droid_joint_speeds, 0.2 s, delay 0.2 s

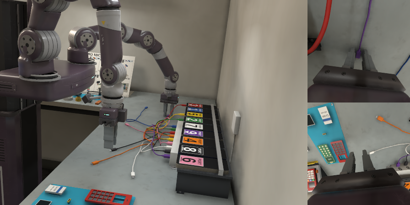R joints 13 17 42 113 -1 8 -12, 326 -251 139, 0 0 -100, 1 100 0, 25. L joints 40 75 14 53 0 37 42, 449 520 12, 1 1 -100, -99 14 -1, 25. Torso joints 757. Base. Camera 558 -1113 523, -12 96 -26, 99 14 8

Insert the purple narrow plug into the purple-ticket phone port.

[0.00, 0.00, 0.00, 0.00, 0.00, 0.00, 0.00, 0.74, 0.00, 0.00, 0.00, 0.00, 0.00, 0.00, 0.00, 1.00, 0.000, 0.000, 0.000, 0.00]
